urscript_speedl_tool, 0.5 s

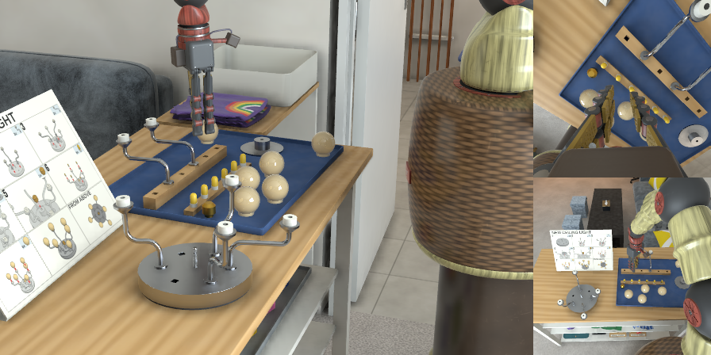R -135 562 1753, 4 100 1, -39 1 92, 26. Base. Camera 1602, 0 36 93, 100 0 0

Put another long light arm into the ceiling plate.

speedl(in_tool([-0.033, 0.246, 0.046, 0.06, -0.03, 1.26]), a=5)
rq_move(205)
set_base([0.000, 0.000, 0.000])
